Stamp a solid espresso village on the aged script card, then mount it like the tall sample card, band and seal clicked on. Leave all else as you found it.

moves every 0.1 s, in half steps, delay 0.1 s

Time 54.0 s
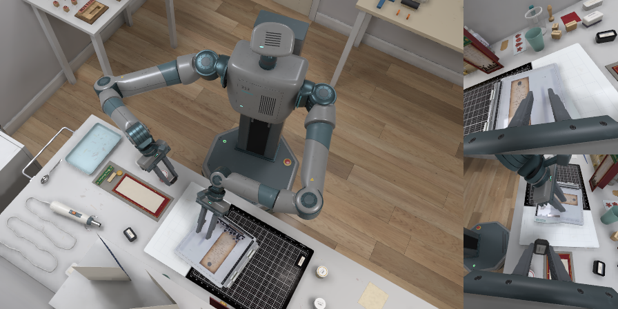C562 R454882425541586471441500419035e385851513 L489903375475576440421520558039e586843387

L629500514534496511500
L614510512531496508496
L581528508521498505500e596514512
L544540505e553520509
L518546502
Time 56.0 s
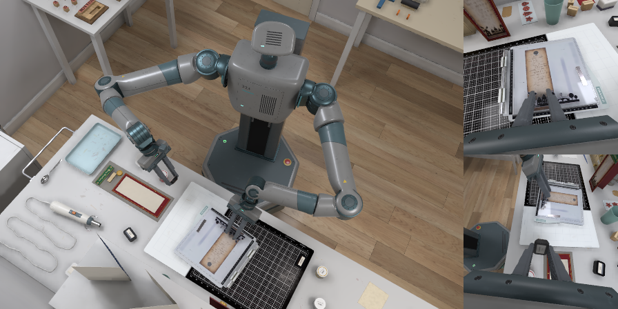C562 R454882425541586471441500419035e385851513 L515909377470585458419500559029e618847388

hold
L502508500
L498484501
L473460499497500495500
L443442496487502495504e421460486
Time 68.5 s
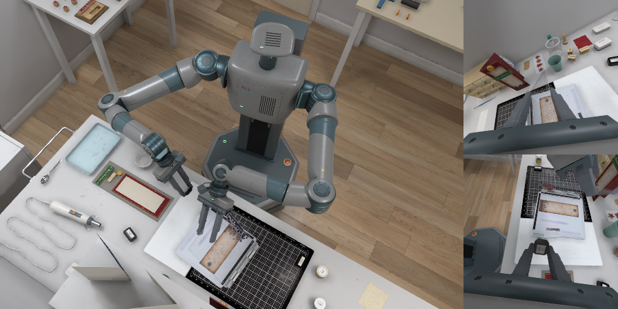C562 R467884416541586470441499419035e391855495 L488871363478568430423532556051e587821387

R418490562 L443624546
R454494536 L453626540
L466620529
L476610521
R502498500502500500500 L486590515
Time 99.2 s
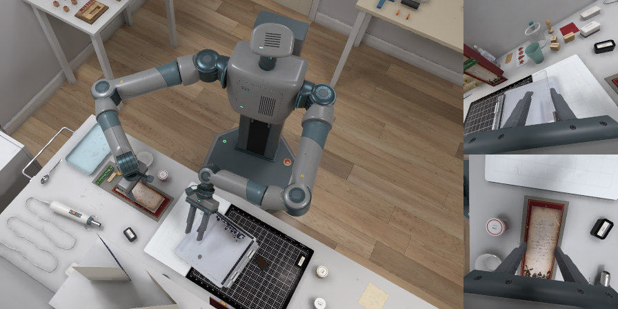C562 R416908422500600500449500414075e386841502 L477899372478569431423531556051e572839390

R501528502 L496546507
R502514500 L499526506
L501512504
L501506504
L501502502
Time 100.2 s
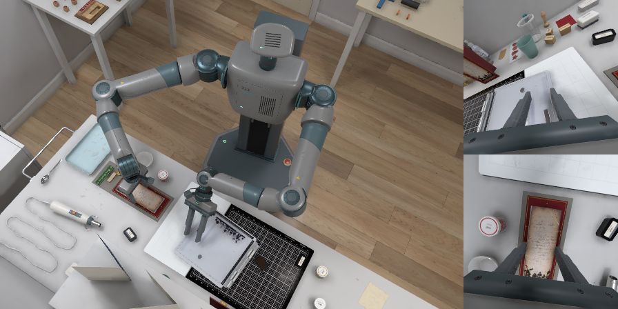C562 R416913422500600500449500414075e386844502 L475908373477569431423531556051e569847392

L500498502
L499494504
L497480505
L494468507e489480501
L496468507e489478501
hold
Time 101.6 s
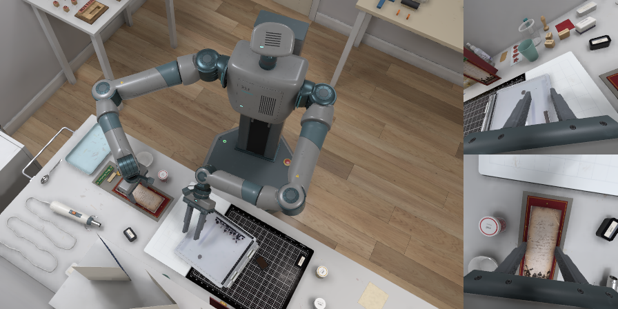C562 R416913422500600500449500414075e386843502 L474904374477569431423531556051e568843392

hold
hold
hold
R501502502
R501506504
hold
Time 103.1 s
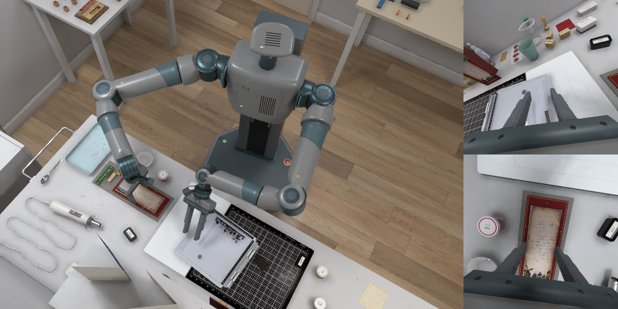C562 R416914422500600500449500414075e386843502 L474904374477569431423531556051e568843392

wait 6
R501498502
hold
hold
hold
hold
R502496500500502500507 L506452501
L514410501
L543390501503502503500
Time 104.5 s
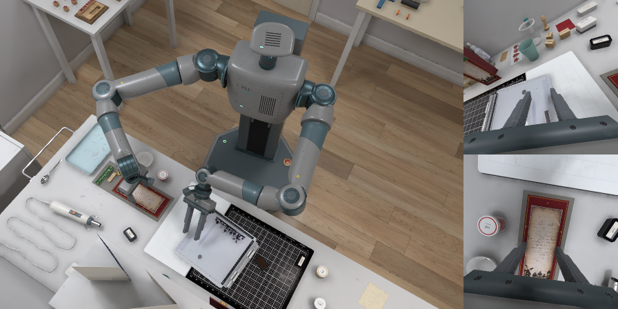C562 R416914423500600500450500413082e386843502 L474903374477569431423531556051e568843392

R501496502500500502500 L576404501509504506500
L609432501513506507500e627460470
R504496501 L626452501514506510500e647474475
R504490501e501498494 L634462501514506510500e659478482
R501480502e501494494 L635468503515506508500
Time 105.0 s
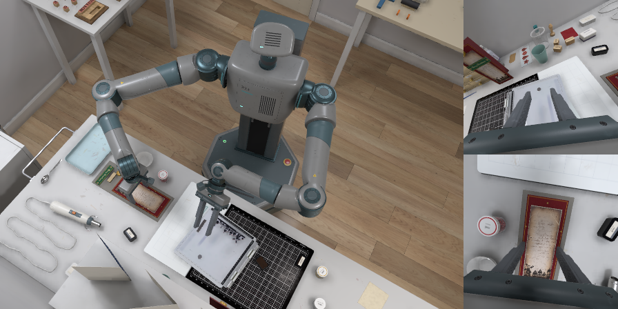C562 R416914423500600500449500414082e386843502 L488886374473571435424525560051e585833387

R495460505e498486500 L637470504516508508500
R485442509e494474507 L637470504516508508500
R454446526502502499500e488472530 L638468502516508510500
R423460543505502497507e485482550 L637468504515508508500
R397476559505504497500e483488566 L635468503515506508500
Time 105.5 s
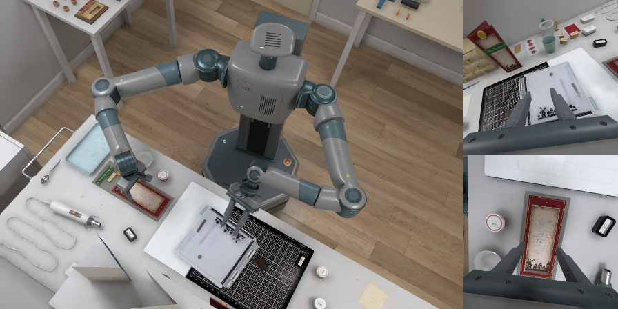C562 R414907424500600500449500414082e386840504 L515880374465576445426514566051e619830387

R385486564505504497506e484492570 L635470503515506508500
R381490565505504497500e486486563 L635470503515506508500
R381490565507504498506e490488557 L630470502515508508500
R381492563507504498500 L594478503511506507500
R388496560504504499507 L555486502
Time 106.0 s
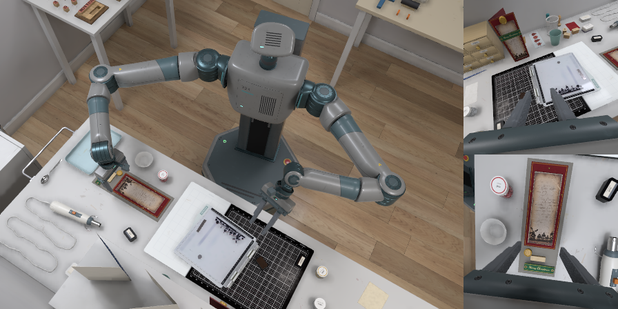C562 R392904435503600504447505415101e382837518 L541874374458578454429503570051e654827399

R415514544504504499500
R446530526
R477530511
L502498500
hold
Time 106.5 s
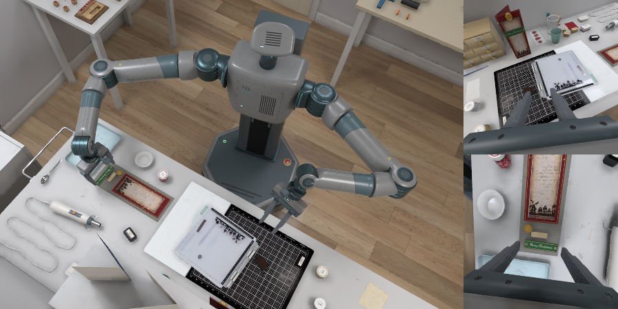C562 R376907443504600507446508417108e382837524 L548873374456579457430500571051e662827404

hold
hold
hold
hold
R500498498500528502500
R499498498501558504488
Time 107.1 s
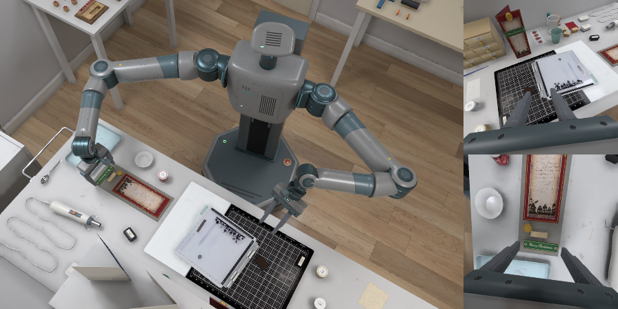C562 R376908443504600507445508417108e382838524 L548873374456579457430500571051e662827404

R495500495502582507500
R495500495502592509483
R495502495502594509500
R495500495502594509488
R495500495502594507500
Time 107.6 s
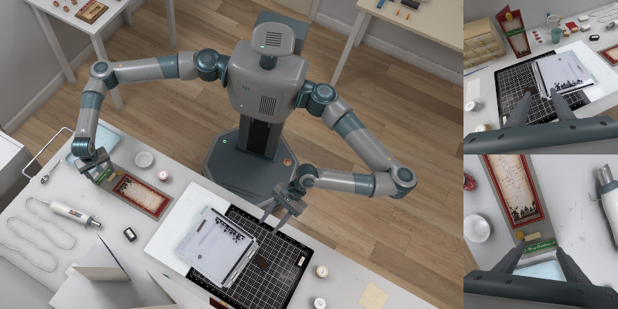C562 R375908442503600506412505452083e382838523 L548873374456579457430500571051e662827404

R495500495502594507488e501500486
R497500495502596507500
R497500495502596509487
R497500495504596509500
R495502495504590507488
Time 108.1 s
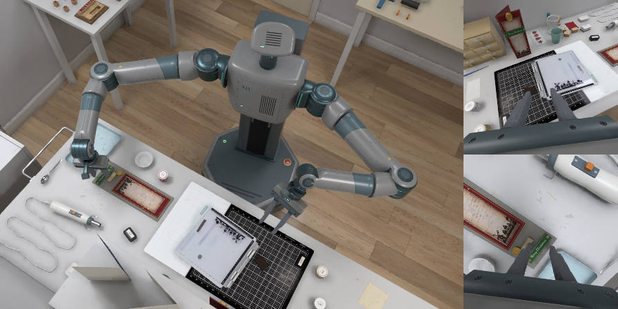C562 R374909441502600506401501515046e382838522 L548873374456579457430500571051e662827404

R497510497503566505500
R498518500
R501524502
R501526502500504502500
R501524504
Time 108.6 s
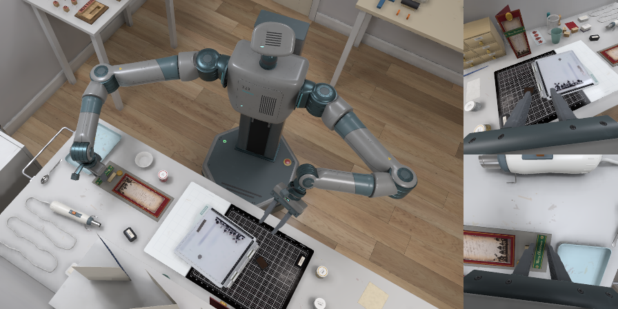C562 R373911440502600508416497554034e382840520 L548873374456579457430500571051e662827404

R501520504
hold
R501516504500500500480
hold
hold
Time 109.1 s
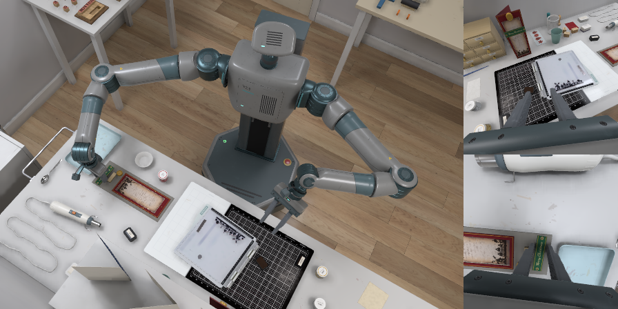C562 R373913440502600506416498554030e382841520 L548873374456579457430500571051e662827404

hold
hold
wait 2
R501514504501500502520
hold
hold
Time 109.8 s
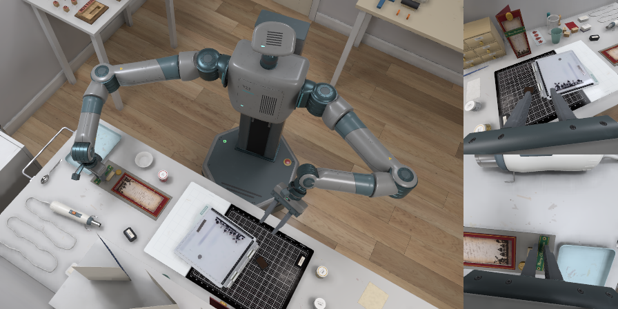C562 R373913440502600506416498555031e382841520 L548873374456579457430500571051e662827404

hold
R499514504
R499504504
R500490502
R500478502
R500468500
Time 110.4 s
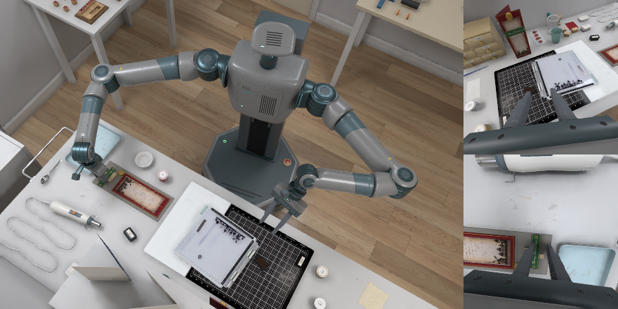C562 R373913440502600507416498555034e382841520 L548873374456579457430500571051e662827404

R500468500
hold
hold
hold
hold
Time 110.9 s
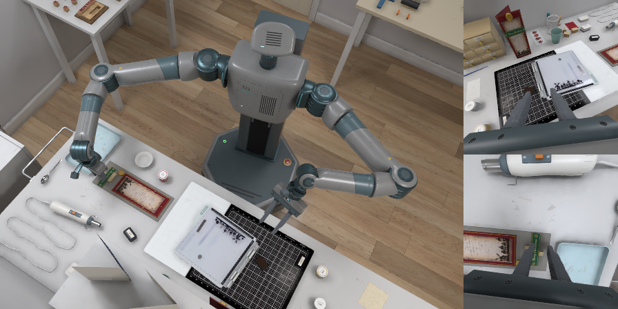C562 R373909440501600507416497554034e382839520 L548873374456579457430500571051e662827404

hold
R507498504504470501500e501496488
R511496505508440502513e502494484
R515496506510416502500e501492478
R517496506512406501525
R517496504512404501500
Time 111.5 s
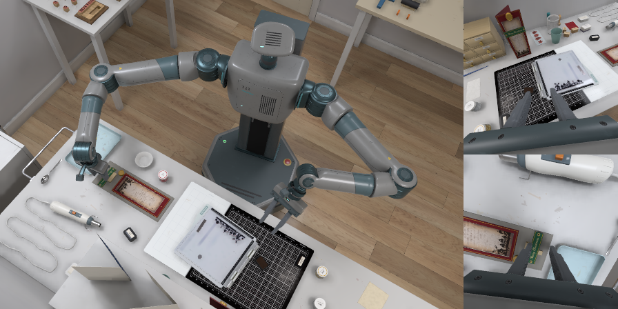C562 R374909441498599510406495533047e382838519 L548873374456579457430500571051e662827404

R516496504512402501512
R516494504510402502500
R516494504510402502513
R514494503510402502500
R514496501512402501512
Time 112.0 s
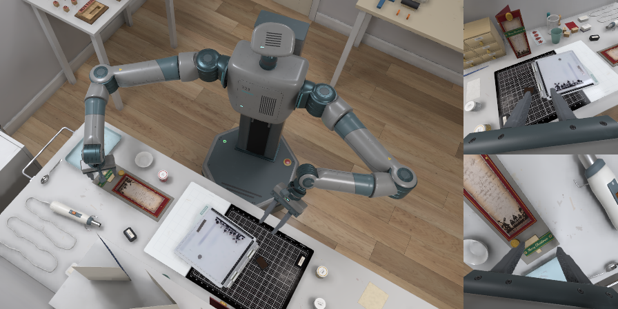C562 R377909441489598513406494467084e383838518 L548873374456579457430500571051e662827404

R514496501512402501500
R515498500512408501512
R510506502508432502500
R503516503
R499524506
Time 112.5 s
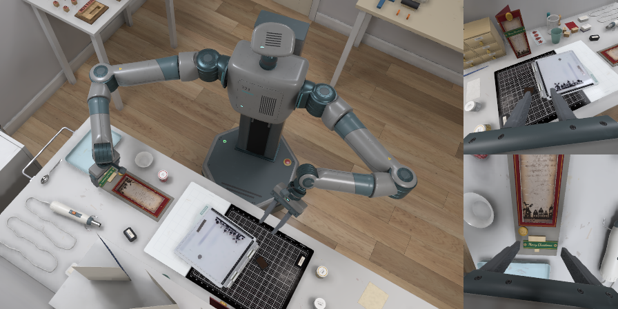C562 R379908441480597511444498417108e382837518 L548873374456579457430500571051e662827404

R497526505
R495524505
R497518503
hold
R501504502500500500480
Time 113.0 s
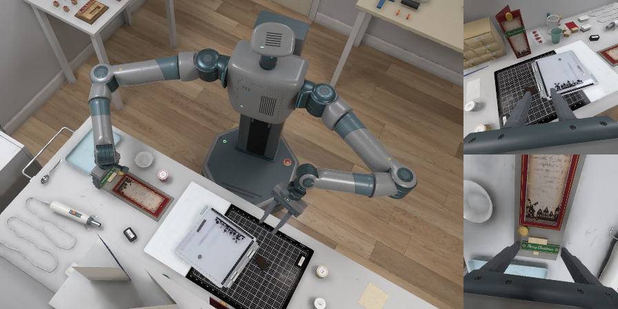C562 R378913442479597510450498414108e382839519 L548873374456579457430500571051e662827404

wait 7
R500500500
hold
hold
hold
hold
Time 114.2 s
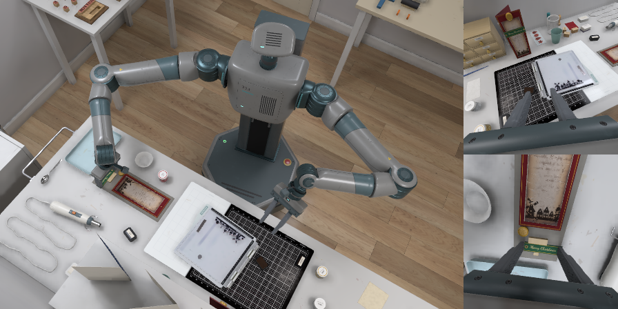C562 R378914442479597510450498414087e382839519 L548873374456579457430500571051e662827404

R500500502500500500521
hold
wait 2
R502498500
R504488501e501488490
R506476500e500486492
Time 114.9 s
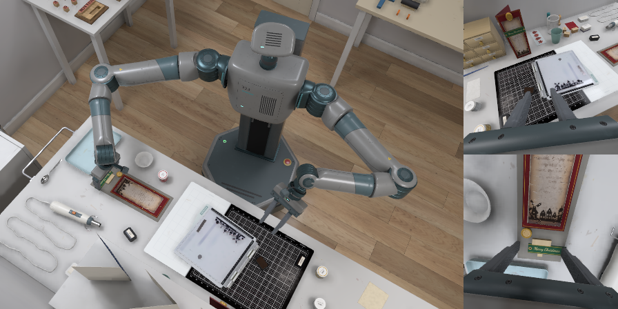C562 R378914442479597510450498414108e382839519 L548873374456579457430500571051e662827404

R509464498
R509462498
R506470500
hold
hold
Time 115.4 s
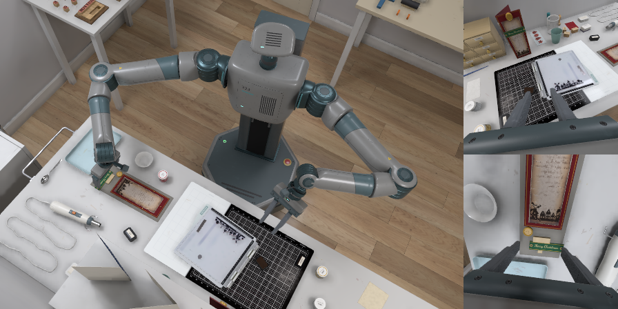C562 R379909441479597510450498414108e382837519 L548873374456579457430500571051e662827404

R502496500
hold
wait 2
R490498489498496493500
R481500479497492489500
R479508478
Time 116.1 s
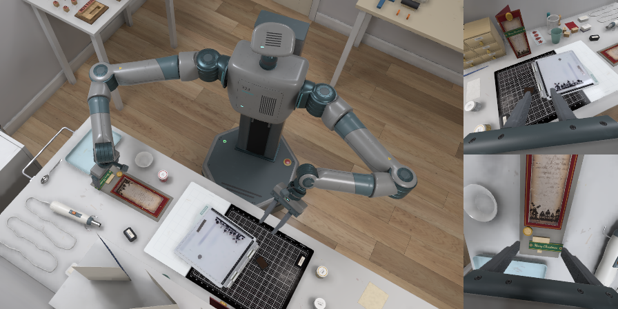C562 R379908440480598510450499413108e382837519 L548873374456579457430500571051e662827404

R485518486
R493526496
R496528501
R497524503
R497518503
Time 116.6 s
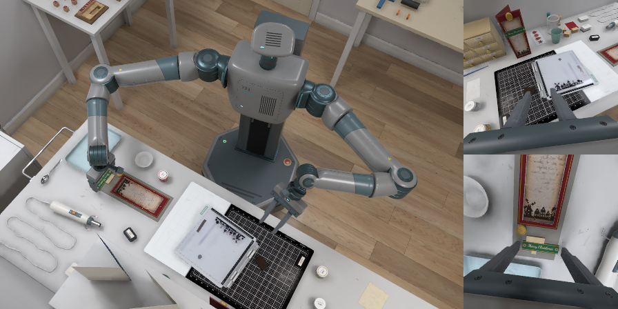C562 R376913438484598508453499412108e383838518 L548873374456579457430500571051e662827404

hold
hold
R501500502
R501498502500500500480
hold
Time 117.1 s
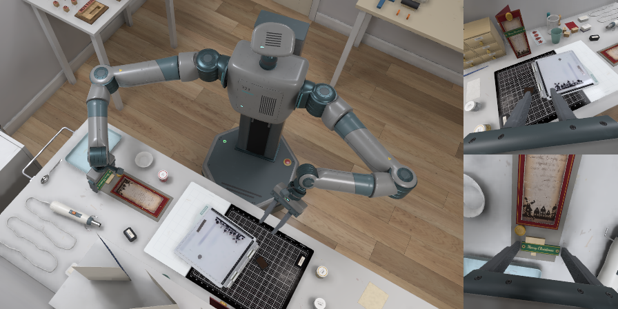C562 R375915438484598508453499412106e383839518 L548873374456579457430500571051e662827404

hold
R502498500
hold
hold
R502482500
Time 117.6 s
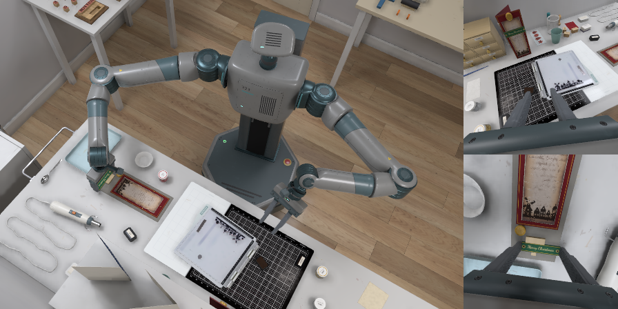C562 R375915438484598508453499412099e383839518 L548873374456579457430500571051e662827404

R509470498
R543466484497500495500
R585474466496502493500
R619484452495502488500
R635488445495502488500
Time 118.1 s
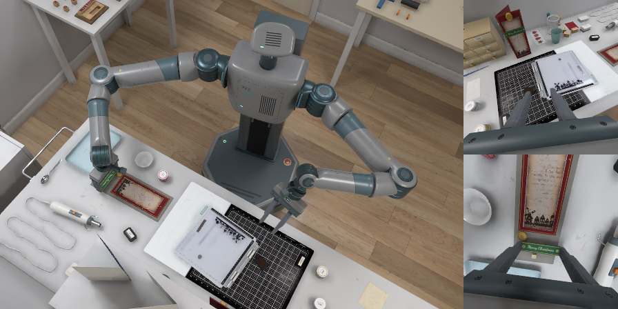C562 R383910435486599507452499412099e383838516 L548873374456579457430500571051e662827404

R640490443495502486500e515504434
R640490443495504486500
R640490444493504486500
R640492444493504486500
R630498450493502488500
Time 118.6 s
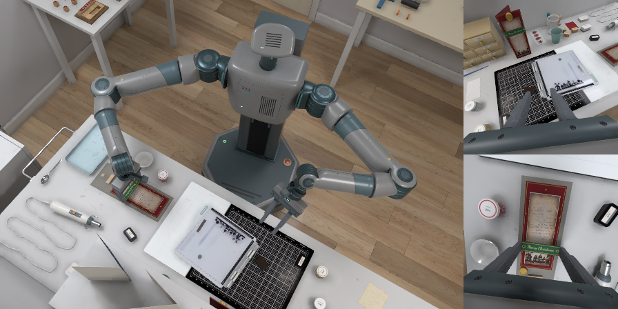C562 R410909423494600503450500413099e386839503 L548873374456579457430500571051e662827404

R612506456495502488500
R576518470
R541526484
R516524496
hold
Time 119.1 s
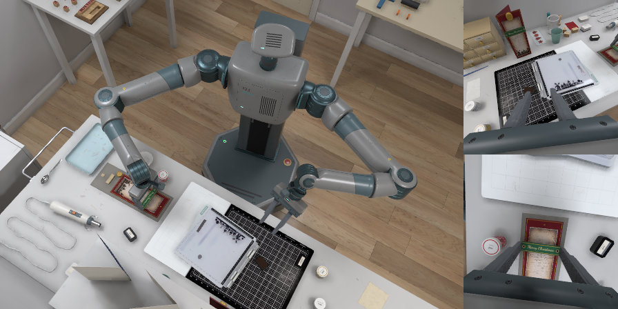C562 R427912416500600501449501414099e390842493 L548873374456579457430500571051e662827404

hold
hold
hold
R496502501500496500500
R492504500500494500500
R492508500
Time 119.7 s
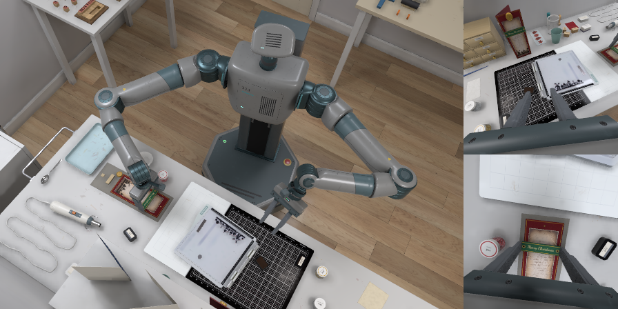C562 R427913416500600501450501413099e390843493 L548873374456579457430500571051e662827404

R496508499498496500500
R500510500
R500514500
R500520502
R501526502
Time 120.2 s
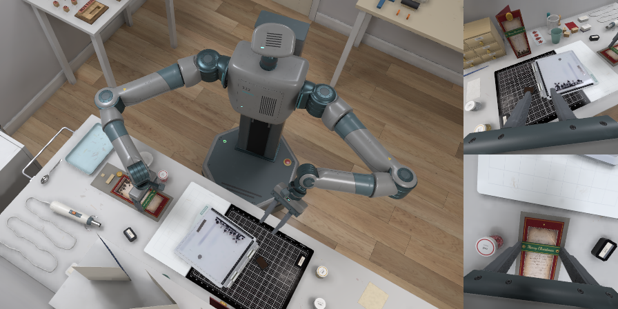C562 R426914416500600500452500412099e390844493 L548872374456579457430500571051e662827404

hold
R500524502
hold
hold
R500512502
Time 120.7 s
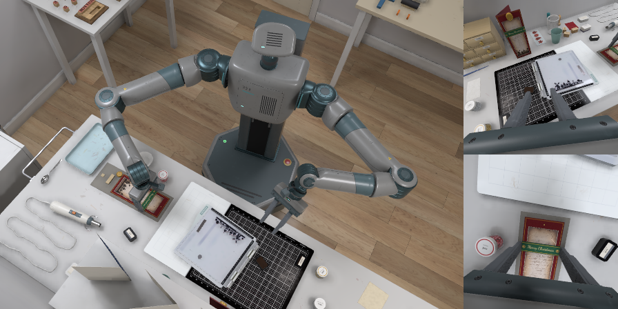C562 R426915416500600500452500412099e390844493 L548873374456579457430500571051e662828404

R500500502
R500498502
R500498502500500500510
hold
hold
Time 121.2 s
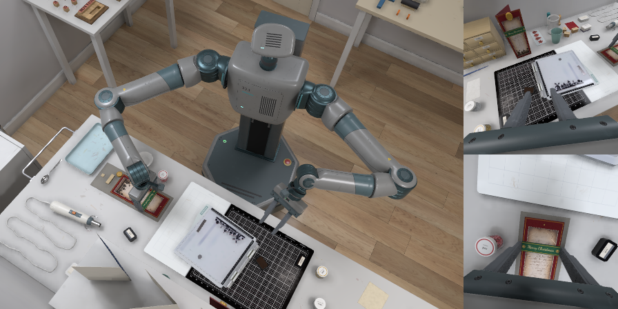C562 R426915416500600500452500412109e390844493 L548873374456579457430500571051e662828404

hold
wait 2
R502496500
R502488500
R501478502
R497460503500504502500
